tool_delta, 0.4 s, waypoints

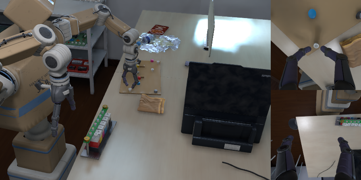R -226 708 899, 0 100 0, 25 0 97, 126, tips 0 -74 146, 0 74 147. L -10 1045 1658, 0 100 0, 79 0 -61, 26, tips 0 22 146, 0 -21 147. Base. Camera 1094, 1 55 84, 100 -2 0

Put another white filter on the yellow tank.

R500500500t500500500i500500500 L500502524500500500499i500500500 B500500500
